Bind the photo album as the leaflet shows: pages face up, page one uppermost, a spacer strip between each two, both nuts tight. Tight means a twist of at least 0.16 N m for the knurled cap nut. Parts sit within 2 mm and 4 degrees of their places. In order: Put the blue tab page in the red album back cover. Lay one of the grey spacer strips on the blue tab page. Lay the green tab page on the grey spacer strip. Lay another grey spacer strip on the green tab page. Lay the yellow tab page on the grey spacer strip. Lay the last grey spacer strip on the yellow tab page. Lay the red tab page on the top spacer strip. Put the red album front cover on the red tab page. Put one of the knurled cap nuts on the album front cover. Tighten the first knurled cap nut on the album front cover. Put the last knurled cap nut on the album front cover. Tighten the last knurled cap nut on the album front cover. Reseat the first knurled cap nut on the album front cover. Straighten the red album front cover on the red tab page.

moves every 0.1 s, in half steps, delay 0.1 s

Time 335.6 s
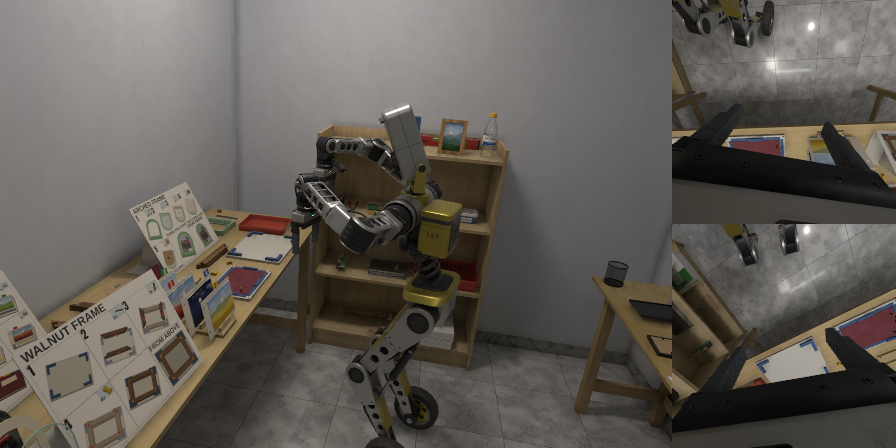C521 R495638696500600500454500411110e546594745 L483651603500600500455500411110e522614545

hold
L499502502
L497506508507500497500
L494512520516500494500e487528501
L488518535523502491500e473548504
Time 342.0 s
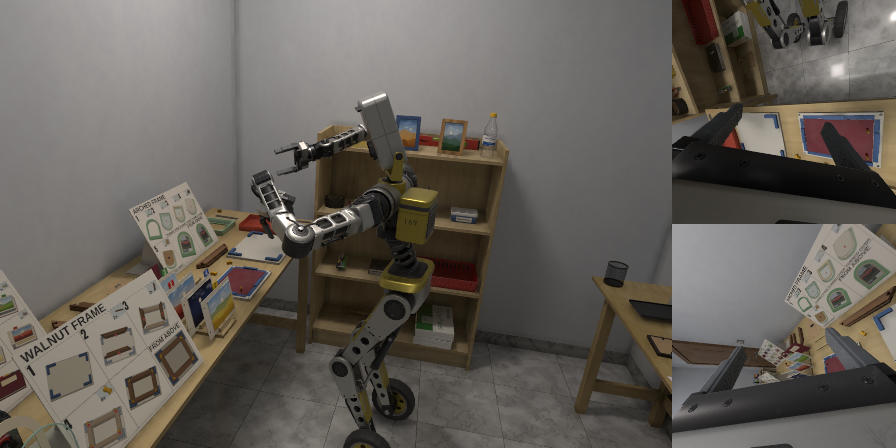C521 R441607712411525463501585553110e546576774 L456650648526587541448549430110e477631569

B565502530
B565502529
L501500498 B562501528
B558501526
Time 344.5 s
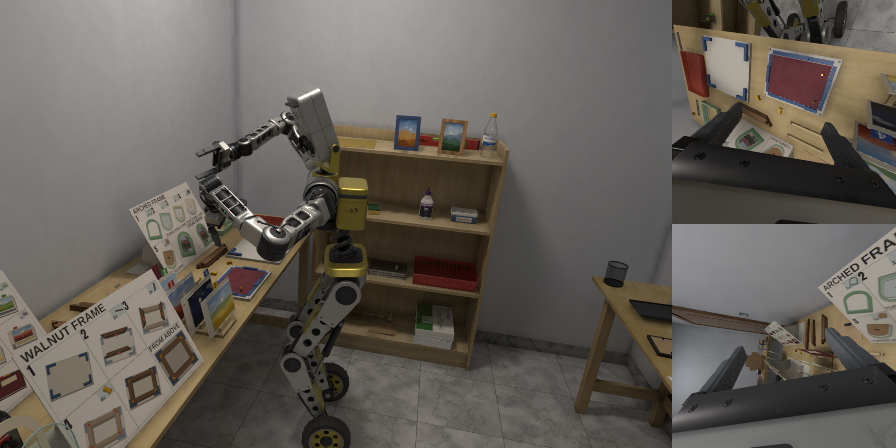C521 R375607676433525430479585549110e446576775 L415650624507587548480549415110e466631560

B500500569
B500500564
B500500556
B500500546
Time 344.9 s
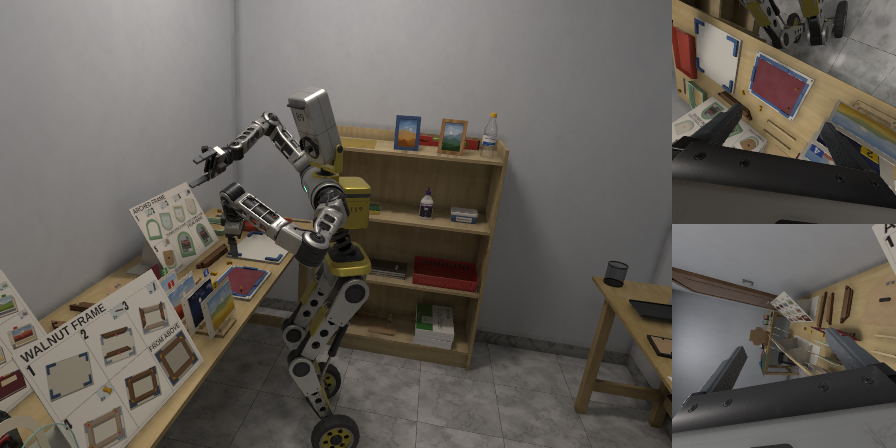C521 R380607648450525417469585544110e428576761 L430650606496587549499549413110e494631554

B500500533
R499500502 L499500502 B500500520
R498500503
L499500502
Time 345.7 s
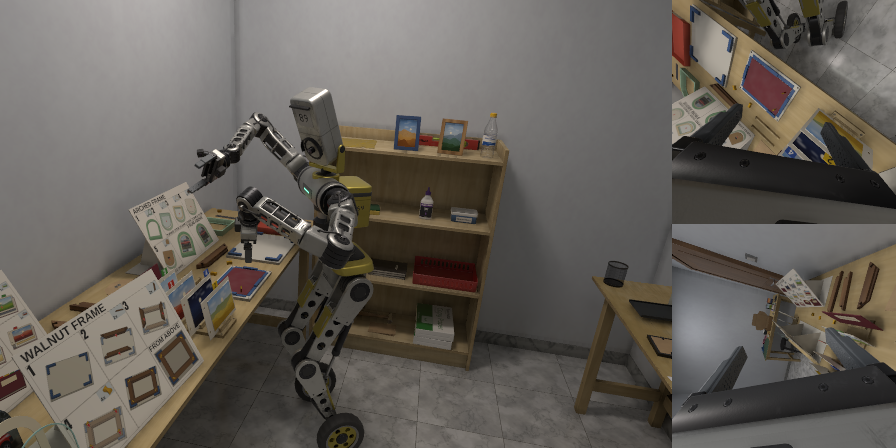C521 R384607635459525412465585540110e420576752 L439650598491587548508549413110e507631554

R510532492503494509460 L500500500500500500460
R518558483503490517460 L500500500500500500460
R527578477506486523460 L500500500500500500466
R531592475508484527460
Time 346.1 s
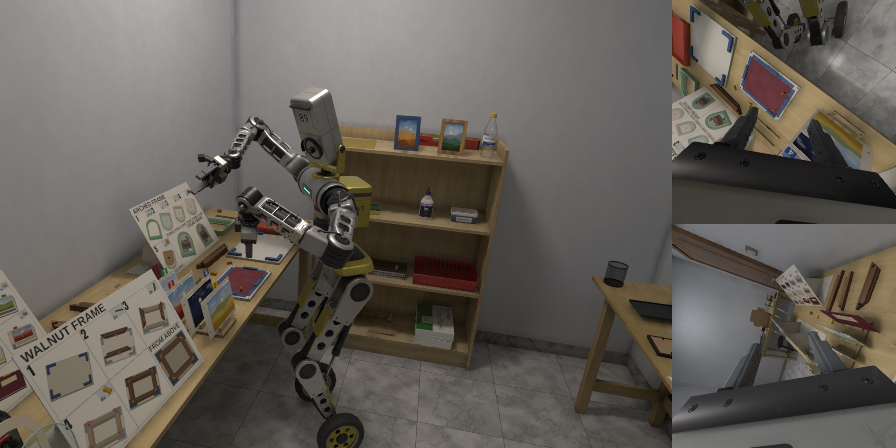C521 R387614633461524411457581540066e415582751 L439650598491587548508549413066e507631554

R534596475507482529487 L499500502
R535600473508482527500 L492498512497504501500
R535600473510482528500 L482498527494508498500
R534598475509482530500 L467496550489512498500
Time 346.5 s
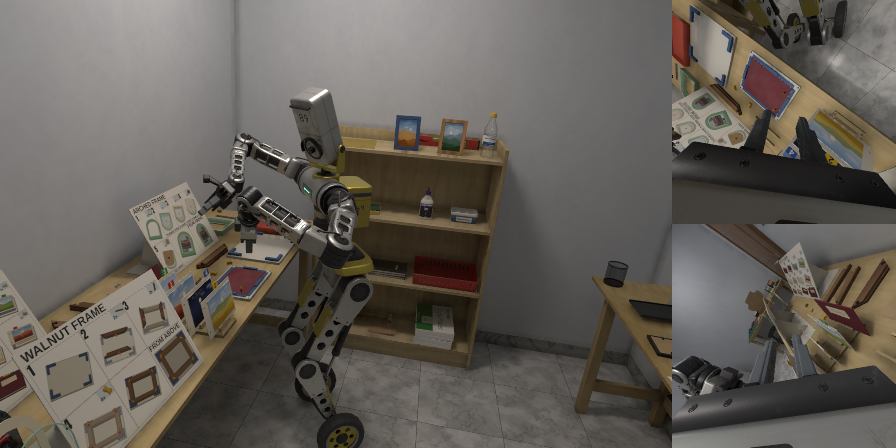C521 R394636627468522408436567538024e405599746 L438650599492588547507548413036e506631554

R534600475507482529500e481566461 L453492570487518498500
R532600473508482527500e486564457 L447490582484522499500
R534600475510482528500e489566459 L446490584482522498500e386474544
R534600475510482528500e496564459 L445490581484522499500e400460548
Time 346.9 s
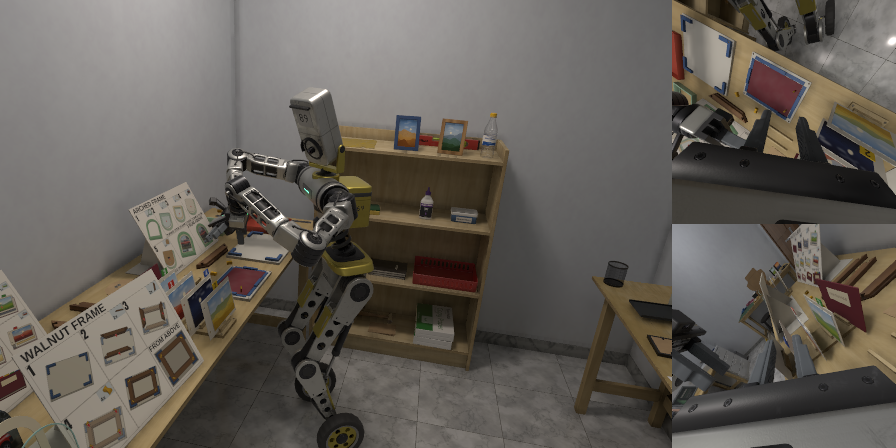C521 R402658621476522405418548532024e401614737 L429649613499592539496539408036e485631559

R534598475508482527500e500564457 L449492576484520499500e413450550
R530594470507484526500 L462494556487514501500e442458540
R524586461506486523500 L477494535492508502500
R508560438505492513500 L490498515497504501500
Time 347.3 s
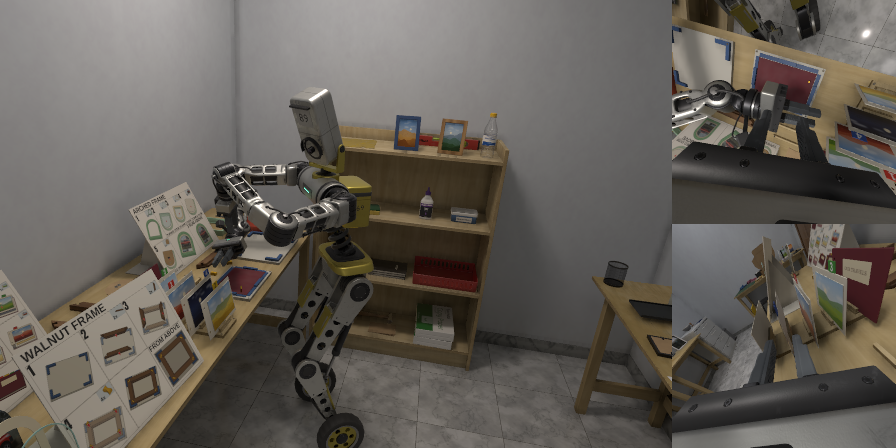C521 R409679615484524404406528522024e400629727 L418647629505596527483528405036e465622570

R490532421504498505500
R486512423502500501500
R487502433
R489498452
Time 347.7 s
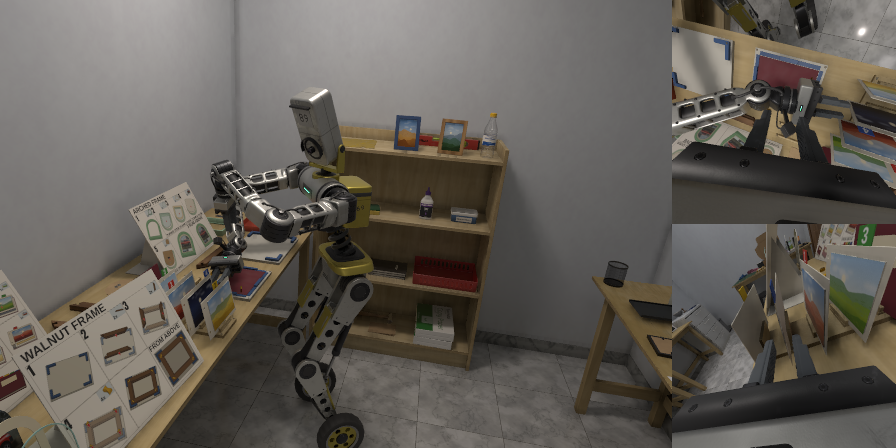C521 R409689599486525404404520519024e404637713 L417647631505597526481526405036e463621572

R493498471
R496498488
R498500496
hold
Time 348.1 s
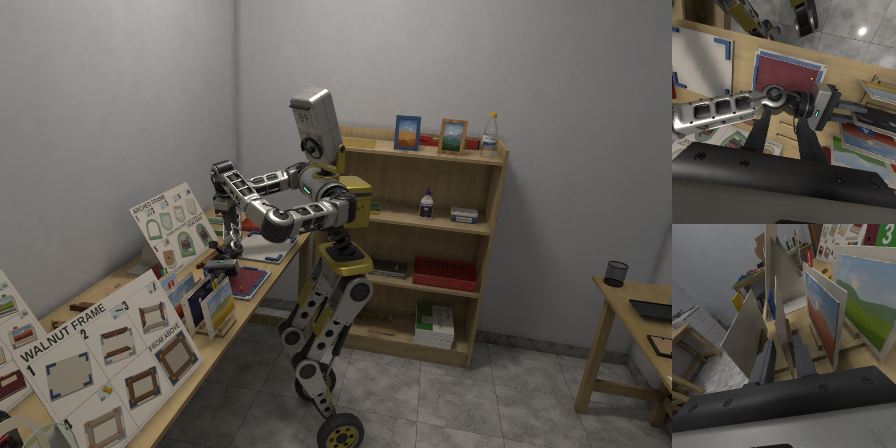C521 R407688592486525404404521519024e406639707 L417647631505596526481526405036e463621572

R500500500
hold
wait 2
R500500500500500500476
hold
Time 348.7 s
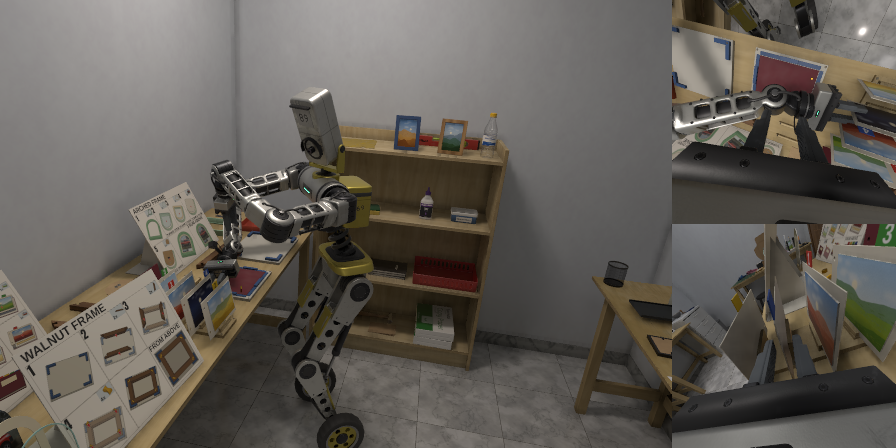C521 R407688592486525404404521519024e406639707 L417647631505596526481526405036e463621572

hold
hold
R498492503
R496478507
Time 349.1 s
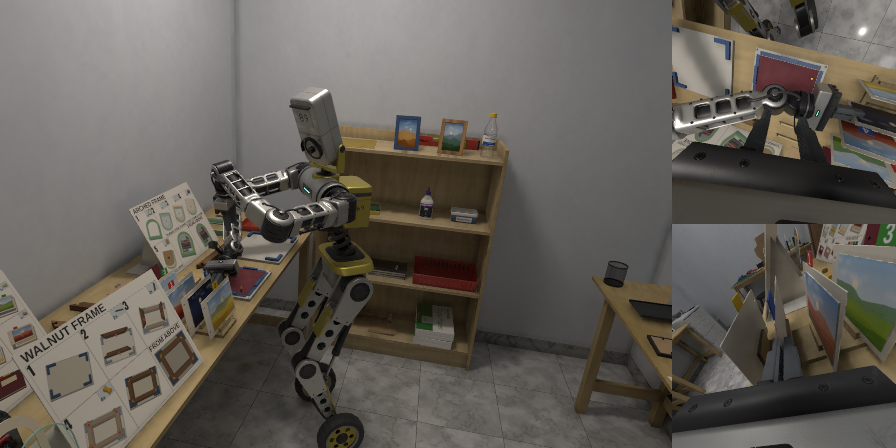C521 R407688592486525404404521519003e406639707 L417647631505596526481526405036e463621572

R496470524498500496500
R501470552496500488500e480476547
R507478575495500479500
R514486591495500472500
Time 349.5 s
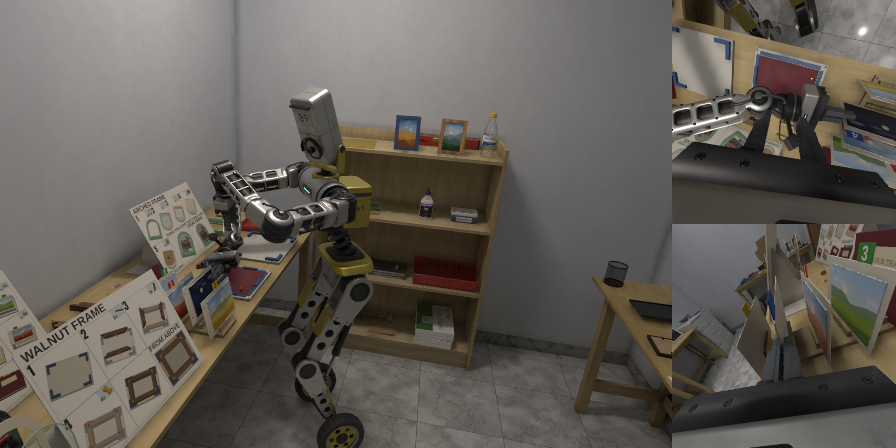C521 R407682600488525404406527519003e403634713 L417647631505596526481526405036e463621572

R517492600494500469500
R516494605494500469500
R517494600494498469500
R517494596492498468500
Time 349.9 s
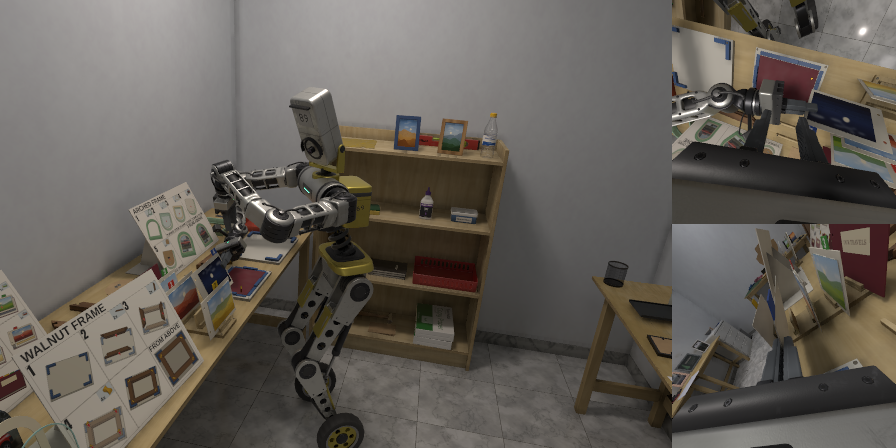C521 R410680622493523403414549518003e401636737 L417647631505596526481526405036e463621572

R516498588495500468500
R514502577498502467500
R512504561498502467500
R511506548499504466500
